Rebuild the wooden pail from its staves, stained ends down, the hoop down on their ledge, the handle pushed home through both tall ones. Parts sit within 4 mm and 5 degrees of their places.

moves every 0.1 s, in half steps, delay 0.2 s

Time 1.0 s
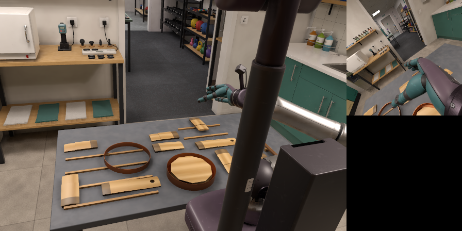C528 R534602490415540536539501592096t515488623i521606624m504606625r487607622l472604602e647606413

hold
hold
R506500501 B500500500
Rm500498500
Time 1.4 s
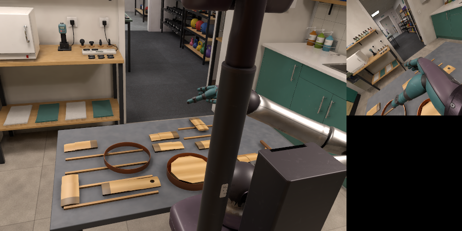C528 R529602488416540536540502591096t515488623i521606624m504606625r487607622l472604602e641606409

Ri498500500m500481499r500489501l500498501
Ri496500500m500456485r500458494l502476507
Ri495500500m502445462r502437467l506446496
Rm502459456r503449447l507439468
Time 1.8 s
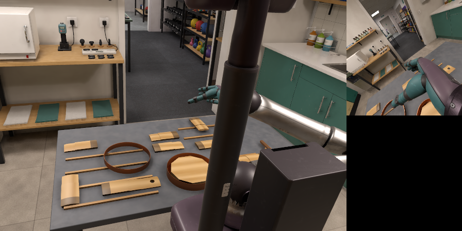C528 R529602487416540536540502592096t515488623i520606624m504594625r487600622l472602603e640606409

Ri498500500m502482469r502476457l505461455
Rl501489465
Rm500499494r500500496l500501484
Rt500501500i500499500m500500495r500501495
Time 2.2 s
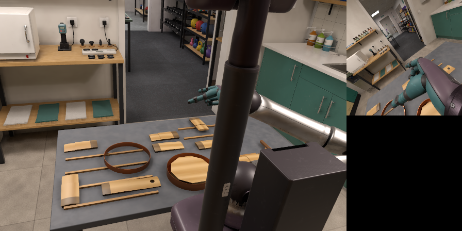C528 R529602487416540536540502592071t515488623i516605624m506544579r490539571l479538566e640606409

R510508501498502491500t500512501i500489501l501500497
R526520504493508478500t500514501i500488501
R542532506488512466500t500508501
R551540509484514459500t500503500
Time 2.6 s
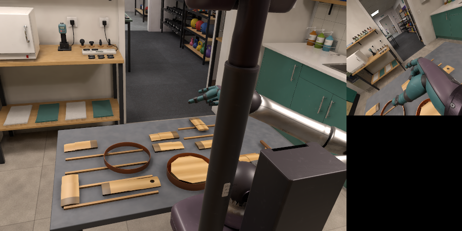C528 R531604488418544537542501591057t515498624i516595625m506544574r490540567l479539560e640605408

R555544510482514456500t500510501i500489501m500500499r500500498l500500499
R557546510483514454500t500501500i500497500m501500500r500500499e490466498
R555546510483514454500t500507500i500492500m500500499e488472514
R555546512483514454500t500497500i500504500m500500501e486464515
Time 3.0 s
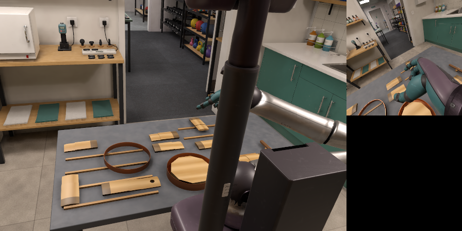C528 R540611490434565538549498587045t515505625i516587626m506544574r490540565l479539559e638596404

R555546512483516452500t500498500e479446509
R555546512483516452500e472434505
R553546511483516452500
R555546512483516454500
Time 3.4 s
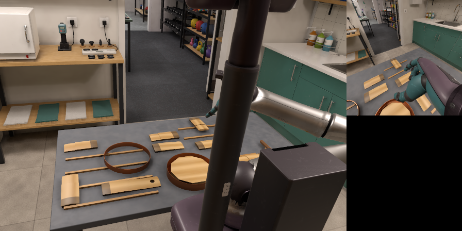C528 R549619491453581536554494584048t515503625i516590626m506544574r490540565l479539559e637592405

R555548512483516454500
R555548512485516455500
R552548513485510455500
R550546513485502455500
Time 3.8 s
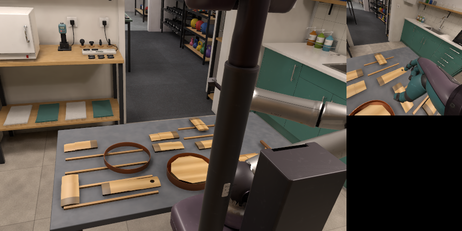C528 R560628493482594529559486580049t515503625i516590626m506544575r490540565l479539559e630579408

R551544511486492457500
R549542510488482460500
R547542510487474462500
R545542509487470462500
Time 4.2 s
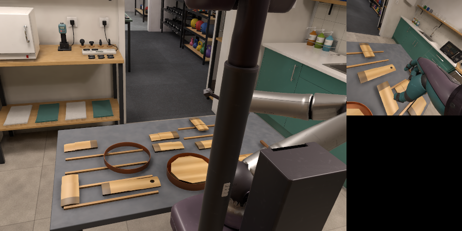C528 R569636495505598522553479582049t515503625i516590626m506544575r490540565l479539559e625572410

R545542509485470461500
R545542509487470462500
R545542509487470462500e492488498
R543542509487468462500e490486499
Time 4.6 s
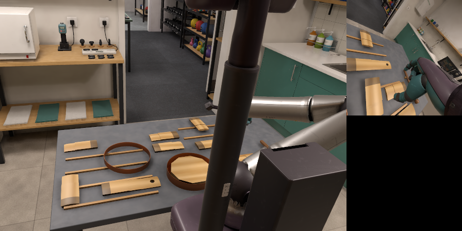C528 R577642497521596517536477591049t515503625i516590626m506544575r490540565l479539559e625572410

R544544507487470462500
R544544507487470462500
R544544507487470462500
R544544507485470461500
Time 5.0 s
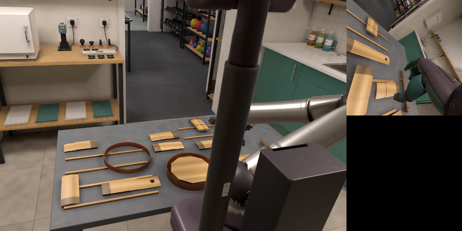C528 R586650499541590515512479597049t515503625i516590626m506544575r490540565l479539559e623570410

R544546507485468463500e503508511
R544546507487468464500e505514512
R542548506487470464500e509518515
R540550504487470462500e508518518
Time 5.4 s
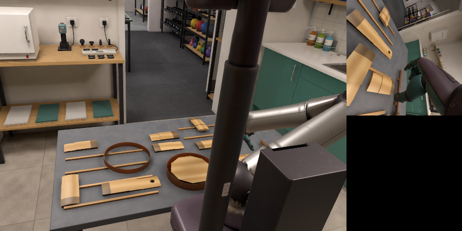C528 R594657500557581516490487599049t515503625i516590626m506544575r490540565l479539559e623571412

R534552504488472466500e511522523
R526554503489476470500e512526528
R516544502493482480500
R508526500
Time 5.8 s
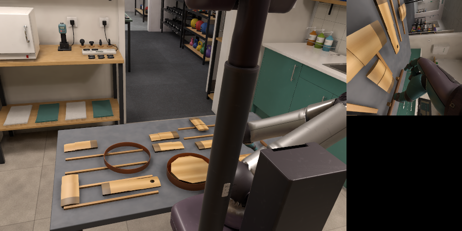C528 R600666501569570521473498596049t515503625i516590626m506544575r490540565l479539559e625574416

hold
R500502498
hold
hold
